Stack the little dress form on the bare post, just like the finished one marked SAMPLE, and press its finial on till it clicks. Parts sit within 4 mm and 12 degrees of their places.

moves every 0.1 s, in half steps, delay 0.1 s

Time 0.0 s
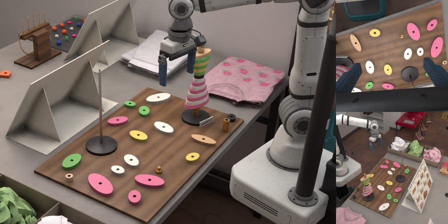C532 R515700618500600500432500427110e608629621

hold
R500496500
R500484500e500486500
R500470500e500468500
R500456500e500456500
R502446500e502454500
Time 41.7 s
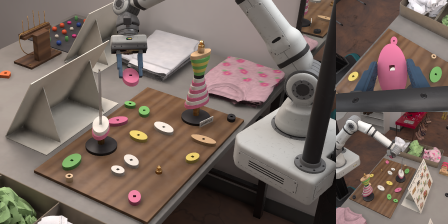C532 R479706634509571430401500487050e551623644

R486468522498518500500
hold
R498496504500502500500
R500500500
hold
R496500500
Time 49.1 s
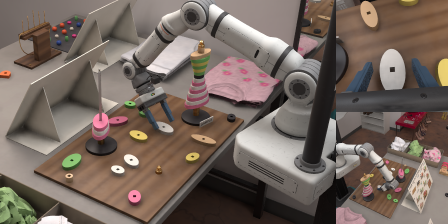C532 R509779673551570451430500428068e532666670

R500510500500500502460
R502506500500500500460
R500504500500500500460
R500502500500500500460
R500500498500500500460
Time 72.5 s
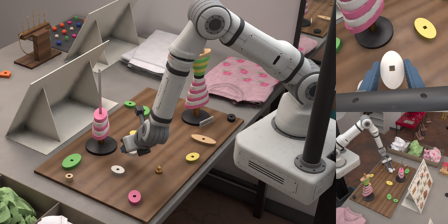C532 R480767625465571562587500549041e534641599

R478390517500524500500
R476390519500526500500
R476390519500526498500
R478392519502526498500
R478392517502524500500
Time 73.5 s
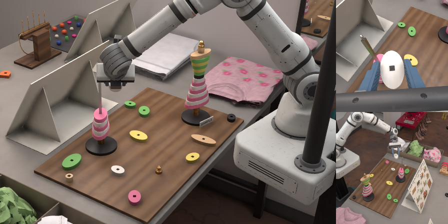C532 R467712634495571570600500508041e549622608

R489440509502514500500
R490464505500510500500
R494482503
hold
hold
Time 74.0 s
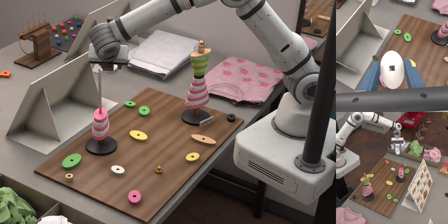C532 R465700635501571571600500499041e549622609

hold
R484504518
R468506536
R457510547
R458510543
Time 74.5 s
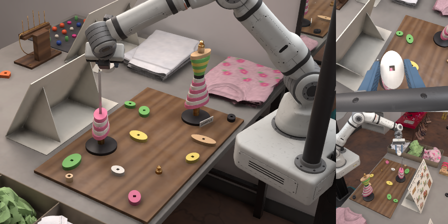C532 R461701640501571571600500499041e547624611

R469512532
R478514520502498502500
R487516511
R496518504
R500518500
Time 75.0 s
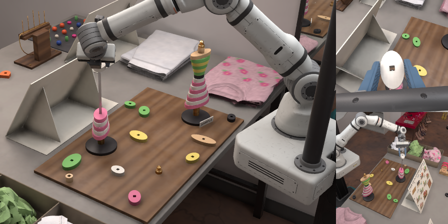C532 R454705646500570571600500499041e541629614

R502520500
R500526500
R500534500
R500548500
R500562500
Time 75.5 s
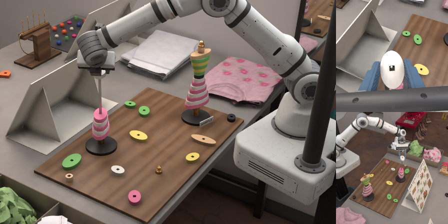C532 R454712646500570571600500500041e539631613

R500584500
R500602500
R498610500
R498606498
R500584498
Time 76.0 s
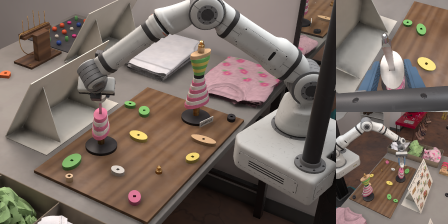C532 R454738646501570571600500499041e530643613

R500556498
R500528500
R500516500
R500508500
R500504500498500500521
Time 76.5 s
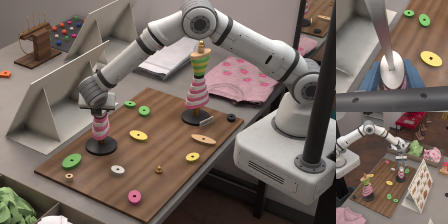C532 R454747646500570571600500499041e527647612

R500502500
R500500500500500500500
hold
hold
hold
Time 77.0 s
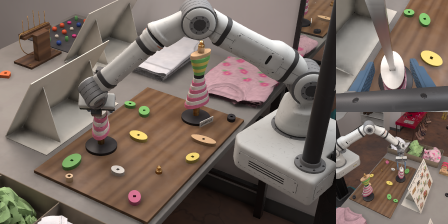C532 R454747646500571571600500499062e527648612

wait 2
R500492486
R503486468
R507482439
R517488416500498500500
R532506402
R546524402500498500500
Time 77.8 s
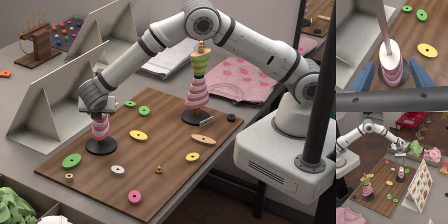C532 R456745635500571571600500500062e529646607

R550536404500496500500
R552538406500496500497
R552538404
R552538404498498498500
R552538404498496498500
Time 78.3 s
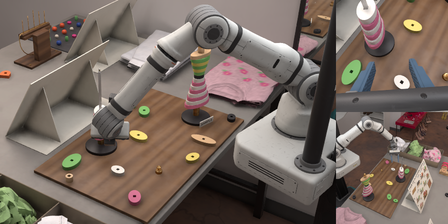C532 R468753611498570571600501503059e533646592

R552540406
R550540406500498500500
R550540408500498500500
R545540417500496500500
R539538431
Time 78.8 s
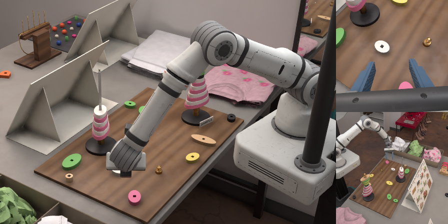C532 R482763587496570571600500505059e537651576

R524534457
R510528479
R503516494
hold
hold
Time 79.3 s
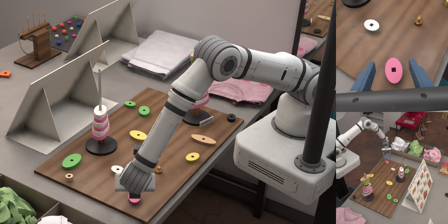C532 R487770576495570571600500506059e538657569

R500500502
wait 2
R501514506500498500500
R499528512500496500500
R499544512
R499550508
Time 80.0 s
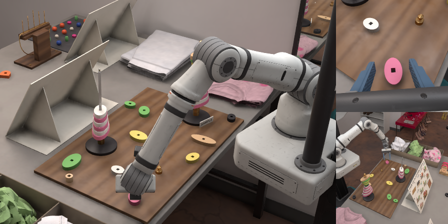C532 R487773578495570571600500508059e538658569

R500540504
R500524502498500500460
R500510500498500500460
R502506500500500500460
R500504498500498500460
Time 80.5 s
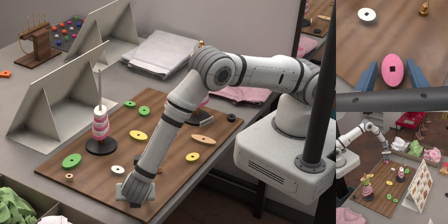C532 R487782579494571570600500508042e535664568

R500502500500498500461
hold
hold
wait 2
R500488500
R498470502
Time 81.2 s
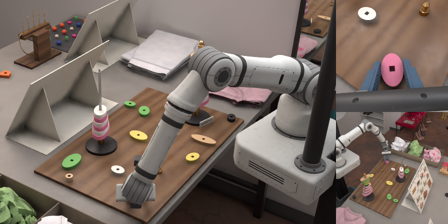C532 R487782579494571571600500509038e535664568

R494440515500502500500
R489420529
R481410546500504500500
R474412557
R471416564500504500500
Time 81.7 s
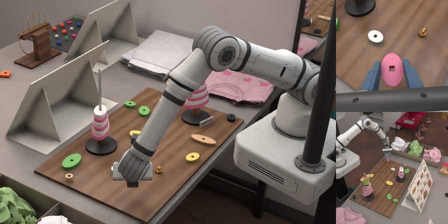C532 R484765585495571570600500507038e538652574

R471418566
R471418566502504500500
R471416564
R471416564502504500500
R471414564
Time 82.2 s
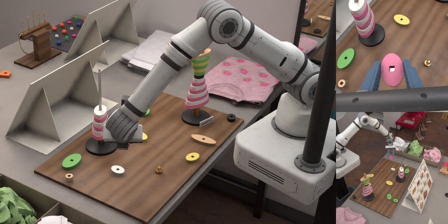C532 R476743602497571571600500505038e540639587

R471416564500504500500
R471416564
R473416563500504500500
R473416563
R473416563502504500500
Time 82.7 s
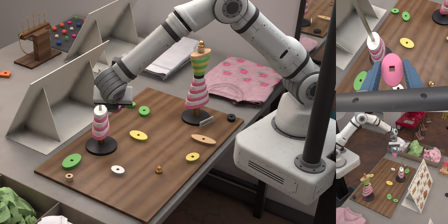C532 R469722618499571570600500501038e544629599

R471418564
R472424557500504502500
R477436549
R486452536
R490470521502500500500
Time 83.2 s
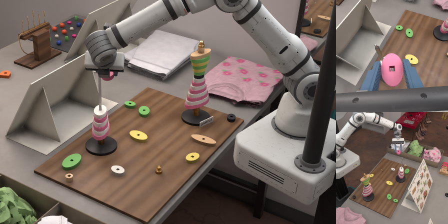C532 R462703632501571570600500499038e546625607

R495486509
hold
hold
hold
R490502519
R478504541
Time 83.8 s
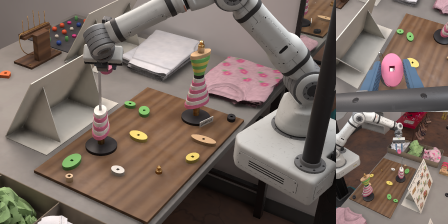C532 R461701634501571571600500499038e546625609

R472508553
R473510549
R480514536
R486514524
R493516513
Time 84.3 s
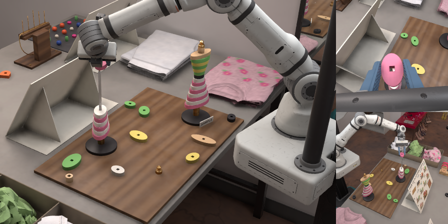C532 R455703645501571571600500499038e542628613

R498516504
R500518500
R500522500
R500528500
R500534500
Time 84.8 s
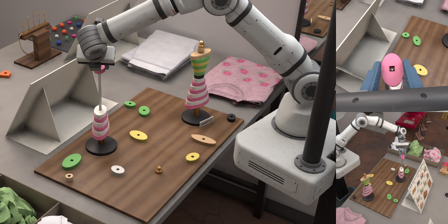C532 R454708647501571571600500499038e540630614

R500546500
R500562500
R500584500
R500600498
R500602498
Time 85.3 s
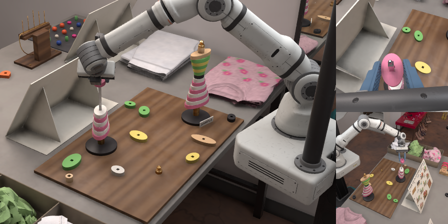C532 R454722647501571571600500499038e536635613

R498592500
R500566500
R500542500
R500522498
R500512500
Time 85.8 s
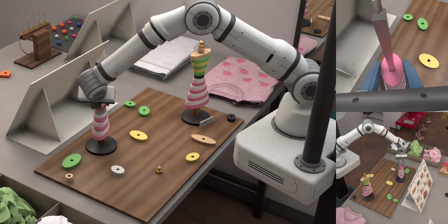C532 R454742647501571571600500499038e529645613

R500506500
R500504500500500500521
hold
hold
hold
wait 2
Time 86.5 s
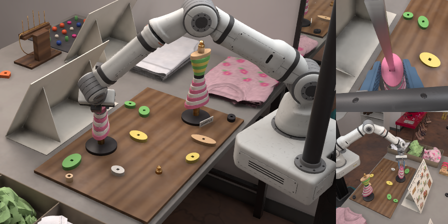C532 R454744647501571571600500499038e528646613

hold
hold
hold
hold
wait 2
R500494484
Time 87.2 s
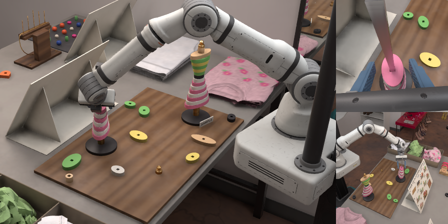C532 R454744647501571571600500499059e528646613

R502488466500498500500
R507488439500488500500
R518500422500476500500
R528524421500460500500
R535548432500448500500
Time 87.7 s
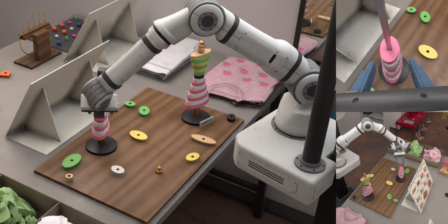C532 R456743634493570571599500510059e531642607

R538560440500444500500
R539562437500444500497
R539562435500442500500
R539564437500444500500
R536562444500448500500
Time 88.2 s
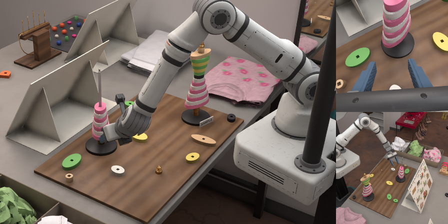C532 R466758617459570559582500557056e537637598

R529558453500456498500
R519546470498472498500
R509534487498488500500
R502518496
R500506498500498500500
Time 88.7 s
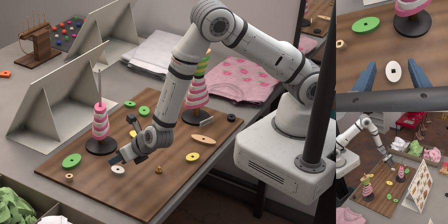C532 R472770609446571546565500576056e536641594

hold
hold
hold
hold
R496514504500498500500
R493528509500496500500
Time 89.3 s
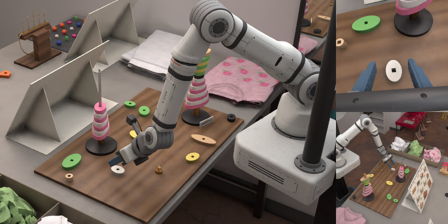C532 R472770609446571545564500577056e535641594

R493544509500494500500
R496548504
R500538502
R500522500500500500460
R500510500500500500460
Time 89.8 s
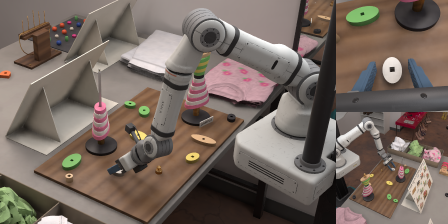C532 R471780610444571544562500579056e530649594

R500506500500500500460
R500504500500500500460
R500502500500500500460
R500500500
hold
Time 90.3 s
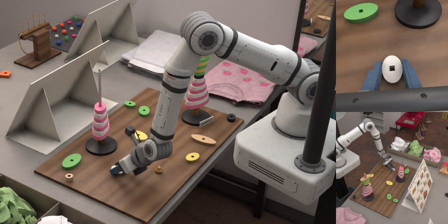C532 R471782610444571544562500579035e529650593

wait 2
R500484500
R500466502500502500500
R497434508500508500500
R494410519500518500500
R489394527500528500500
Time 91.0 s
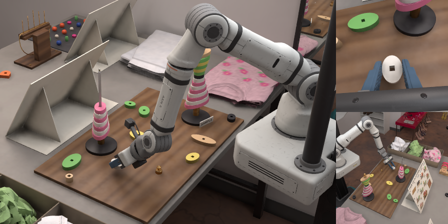C532 R470772611446571546565500576034e532645595

R488392536500536500500
R486394538500540500500
R486394540500540500500
R486392540500540500500
R486390538500540498500
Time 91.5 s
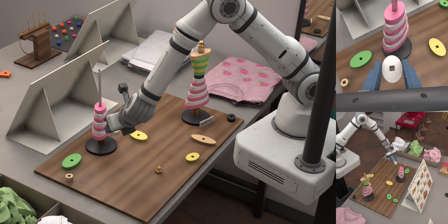C532 R467745620463571560585501552034e543630600

R486392536500540498500
R486392538502540500500
R486392538502540500500
R486392538500540500500
R488402534500536500500
